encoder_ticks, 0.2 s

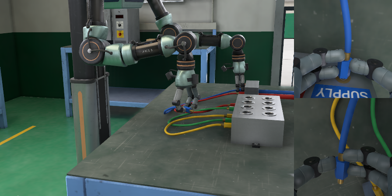R joints -5 11 106 12 -101 -63, 386 -289 914, 0 0 -100, 40 92 0, 8, tips 0 -16 130, 12 7 128, -12 11 130. L joints 20 5 68 5 -83 -87, 535 277 864, 9 0 -100, -8 100 -1, 8, tips 0 16 129, 12 -5 132, -12 -12 130. Torso joints 880. Base. Camera 617 -1425 1256, -30 92 -24, 95 30 -2
1996,2176,3257,2179,894,1329,8,0,-16,130,12,7,128,-12,11,130,2270,2104,2820,2103,1109,1057,8,0,16,129,12,-5,132,-12,-12,130,880,0,0,2048

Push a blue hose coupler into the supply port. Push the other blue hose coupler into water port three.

2002,2175,3251,2177,893,1327,0,0,-3,121,12,0,124,-12,0,125,2280,2105,2813,2104,1120,1056,0,0,12,127,12,0,129,-12,-10,130,880,0,0,2048
